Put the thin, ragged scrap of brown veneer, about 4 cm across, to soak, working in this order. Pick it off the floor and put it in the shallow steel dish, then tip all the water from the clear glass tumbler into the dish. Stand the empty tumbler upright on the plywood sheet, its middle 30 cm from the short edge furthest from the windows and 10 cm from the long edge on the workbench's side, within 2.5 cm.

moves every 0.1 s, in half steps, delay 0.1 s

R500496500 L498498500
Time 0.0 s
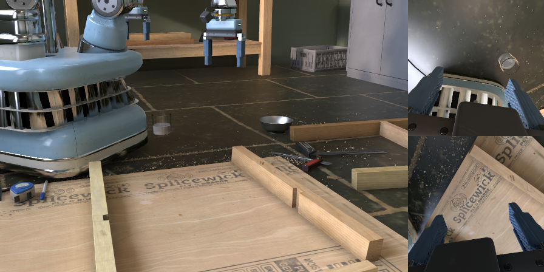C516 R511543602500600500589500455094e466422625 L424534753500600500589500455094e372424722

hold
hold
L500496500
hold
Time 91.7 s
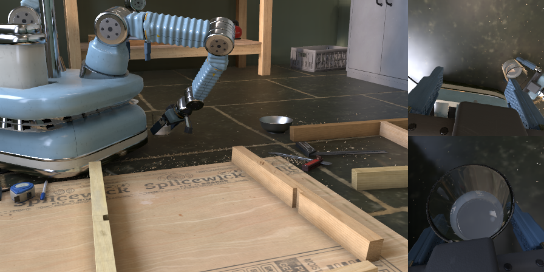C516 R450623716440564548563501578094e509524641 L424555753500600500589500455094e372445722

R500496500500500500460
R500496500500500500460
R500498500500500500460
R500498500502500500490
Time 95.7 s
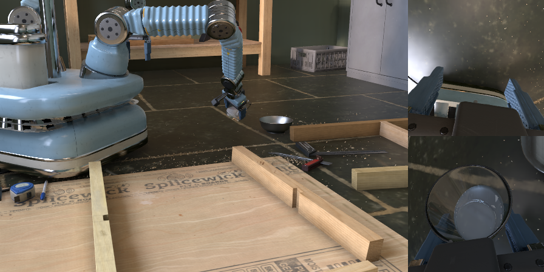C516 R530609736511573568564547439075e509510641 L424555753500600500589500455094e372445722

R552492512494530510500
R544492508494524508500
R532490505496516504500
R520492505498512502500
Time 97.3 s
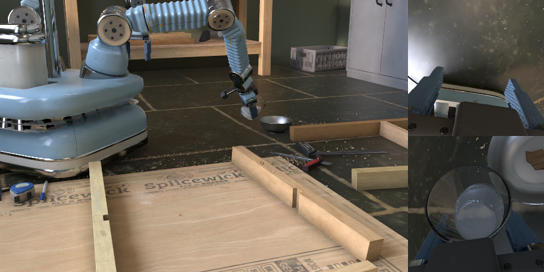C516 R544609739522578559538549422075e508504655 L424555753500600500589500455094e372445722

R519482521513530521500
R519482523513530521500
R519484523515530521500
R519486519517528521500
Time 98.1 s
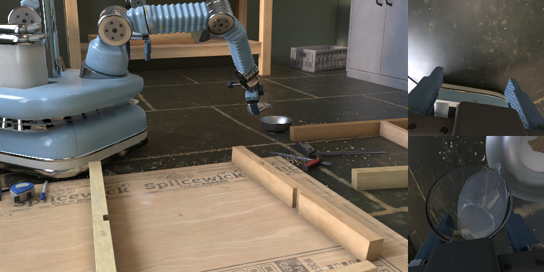C516 R552605748525571566488570429075e508508658 L424555753500600500589500455094e372445722

R518486509521520515500
R516486507521518515500
R516486503519516513500
R514484503520514513500
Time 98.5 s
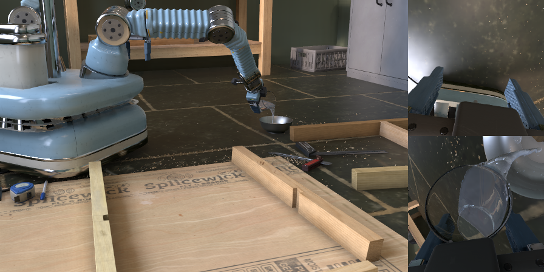C516 R556604749527564572470576443075e509516652 L424555753500600500589500455094e372445722

R514486499522514511500
R514484501524514511500
R514486497524514511500e497536472
R514484497524512511500e497528482
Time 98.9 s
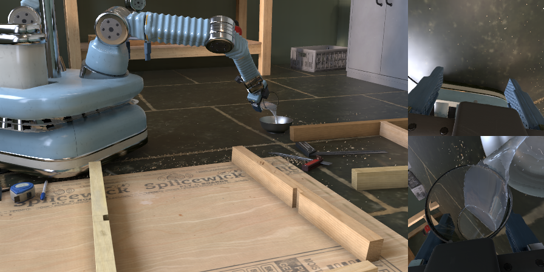C516 R558602750529556577458580458075e509524646 L424555753500600500589500455094e372445722

R514484495524512511500e497528482
R512484492524510511500e495526480
R512484490524510511500e495522482
R512484490524508509500e495522486
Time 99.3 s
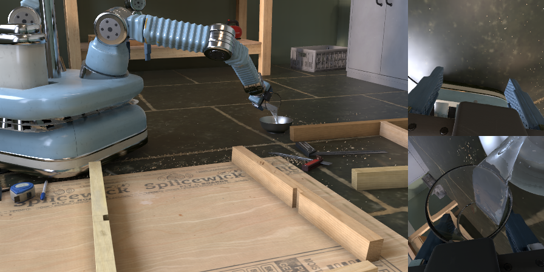C516 R561600749532545583449582475075e508529642 L424555753500600500589500455094e372445722

R510486488526508509500
R508484488526506509500
R508486488520506507500
R504488492514504505500
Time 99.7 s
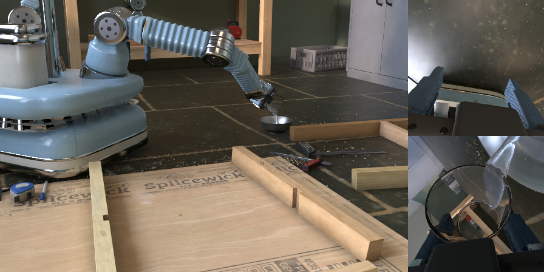C516 R564597746534533588442581492074e507534639 L424555753500600500589500455094e372445722

hold
hold
R500494500500500500500
hold
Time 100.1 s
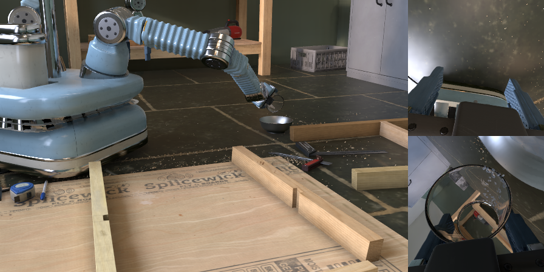C516 R564597745535528589440580498074e506535638 L424555753500600500589500455094e372445722

hold
hold
hold
hold
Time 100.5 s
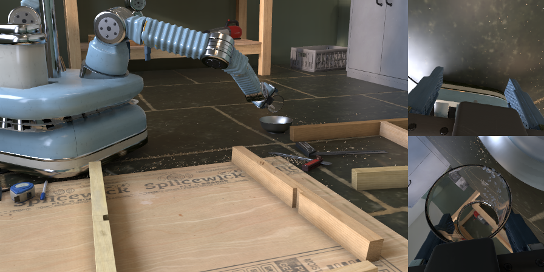C516 R564597745535528589440580498074e506535638 L424555753500600500589500455094e372445722

hold
R496496502494498498500
R492498506488494494500
R488500510478492489500
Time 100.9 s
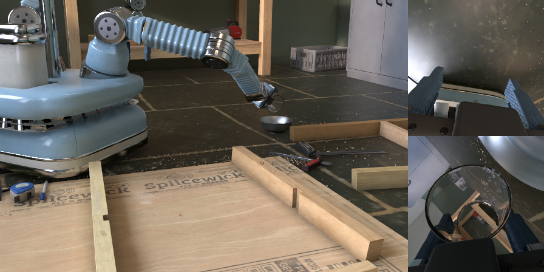C516 R564597746535530589440580497074e507534638 L424555753500600500589500455094e372445722

R486502511471490487500
R483502513467488485500
R482500511467486483500
R480500507467484483500
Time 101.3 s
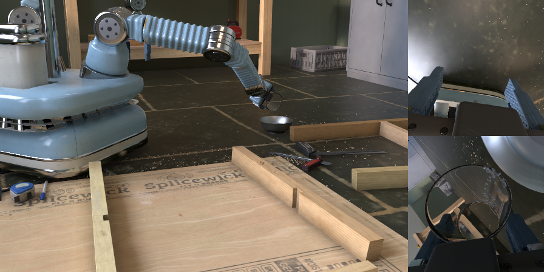C516 R562598748531543585448582477074e508529641 L424555753500600500589500455094e372445722

R480500503469482481500
R478498501471480481500
R476496495473478479500
R478492491473478479500
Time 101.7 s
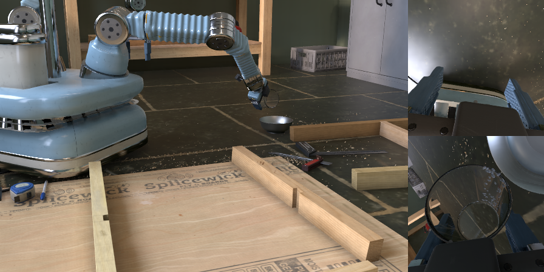C516 R558599749528558577463580453074e509518647 L424555753500600500589500455094e372445722

R477494485473476479500
R473494477475476479500
R471496463475476479500
R466498441477478477500
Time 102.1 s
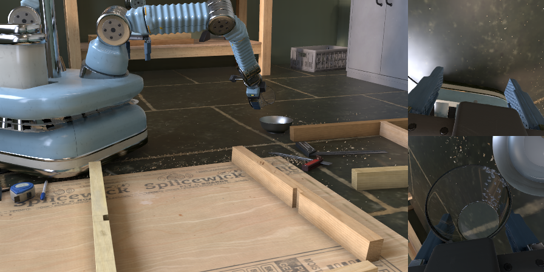C516 R553599746525568569484573434074e508507652 L424555753500600500589500455094e372445722

R461496418477478475500
R460496400481482477500
R460492394487484479500
R462494388491488482500
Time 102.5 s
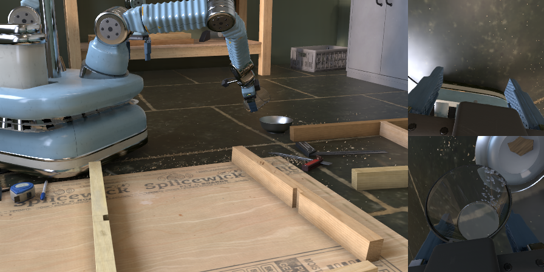C516 R545599731527574561506562422074e508504637 L424555753500600500589500455094e372445722

R463494386493488482500e473506381
R464496388493490484500e466506389
R465496386493490484500e458502392
R465496386493490484500e452496398
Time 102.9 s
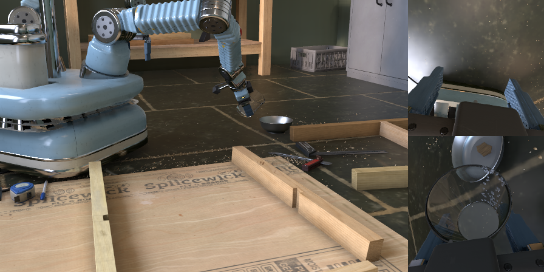C516 R538599708532575559520555419074e503505614 L424555753500600500589500455094e372445722

R465496386493490484500e446494404
R465494386493490482500e438492405
R463496384493490482500e430492407
R464496388493490484500e425490415
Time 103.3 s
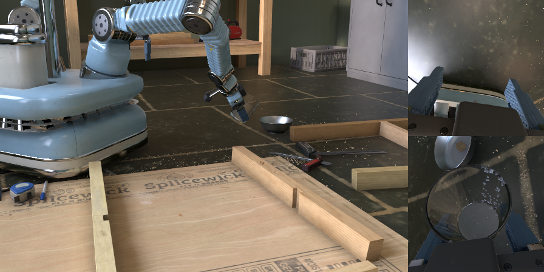C516 R530599685537574557533547418074e491503593 L424555753500600500589500455094e372445722

R464496390493490484500e419492421
R470496407493492486500e425494433
R475496423494494488500
R481494435496496490500e453484470
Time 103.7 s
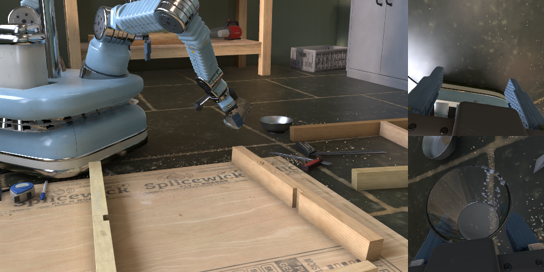C516 R523599664541573555543538418074e475502577 L424555753500600500589500455094e372445722

R481496437496496490500e474462493
R482496441494496492500e494448512
R482496445494494492500e501444518
R484494449496494492500e503450518
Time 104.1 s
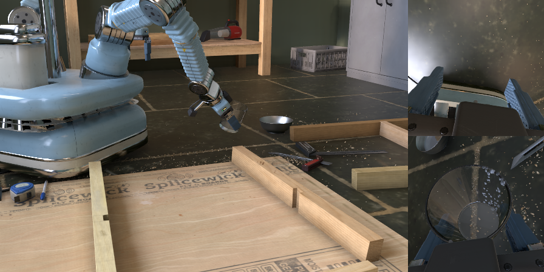C516 R519599651544572554548532418074e469495574 L424555753500600500589500455094e372445722

R482494443496494492500e501454518
R475496421494494488500e497452518
R468496399493492484500e491454516
R462494388493490484500e490462512
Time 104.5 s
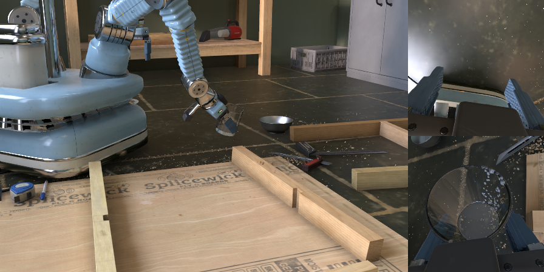C516 R515599640546571553552527419074e469485577 L424555753500600500589500455094e372445722

R463494386493488484500e492472508
R462494388491488484500e490484502
R464496390491490484500e496496500
R464496388491492482500e506506500
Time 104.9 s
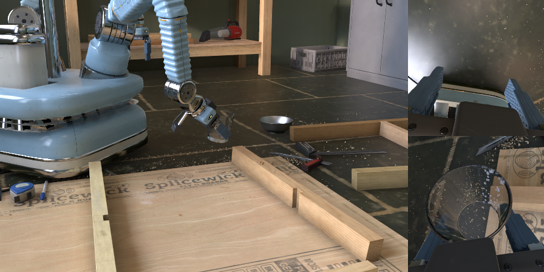C516 R507598615551568553562515423074e466479579 L424555753500600500589500455094e372445722

R466506395493492484500e514526497
R472536409495492486500e524558489
R479564431494494490500e533584487
R489582464496496494500e546602498
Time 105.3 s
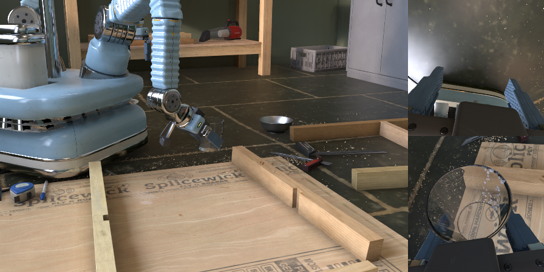C516 R500601594555565553567504426074e469484578 L424555753500600500589500455094e372445722

R496582488e550596510
R500560500e536570511
R500532502e518540507
R500516502
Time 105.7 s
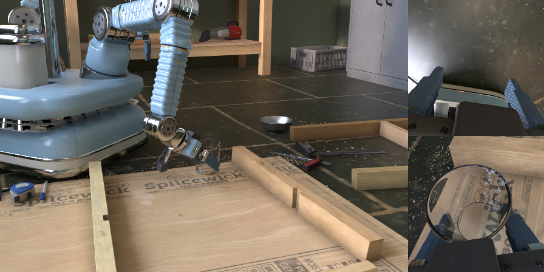C516 R498616589555564553569501427074e477502578 L424555753500600500589500455094e372445722

R502508500
hold
R500498500
hold
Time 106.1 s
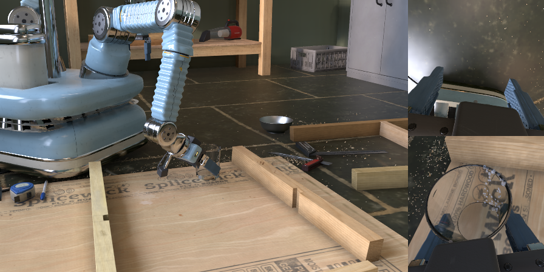C516 R498619589555564553569501427074e478505579 L424555753500600500589500455094e372445722

hold
R500498502500500500519
hold
hold
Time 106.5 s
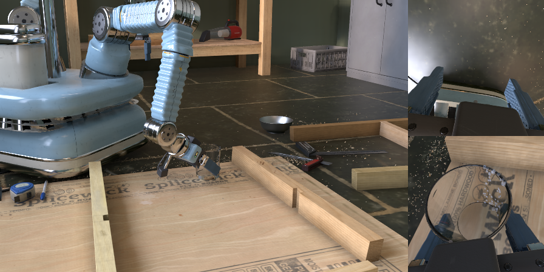C516 R498619589556564553568501427078e478505579 L424555753500600500589500455094e372445722

hold
R496492496
R487480485
R473464473e498480502
